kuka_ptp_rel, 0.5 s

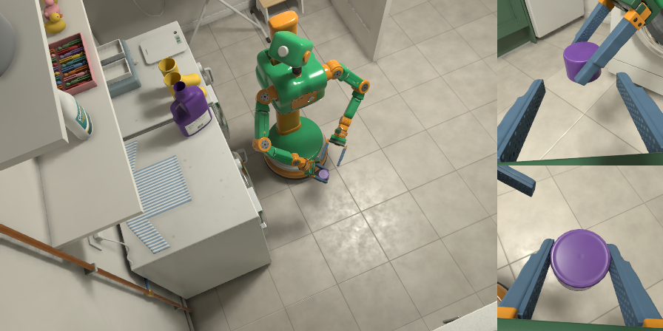R joints 59 30 -110 81 -142 10 30, 401 -3 433, 35 61 -71, 85 -52 -2, 57. L joints 12 47 -74 90 -122 -22 -23, 345 52 459, 64 -69 -32, -73 -68 0, 80. Torso joints 479. Camera 1146 -490 2366, -45 6 -89, 37 92 -12

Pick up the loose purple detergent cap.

R: PTP_REL {A1 0.37, A2 0.20, A3 -0.18, A4 0.54, A5 -0.38, A6 0.22, A7 0.62}
R: GRIP(53.4)
L: PTP_REL {A1 -0.09, A2 0.19, A3 0.28, A4 0.56, A5 0.51, A6 0.36, A7 -0.54}
SET_torso({t1 -45.2})
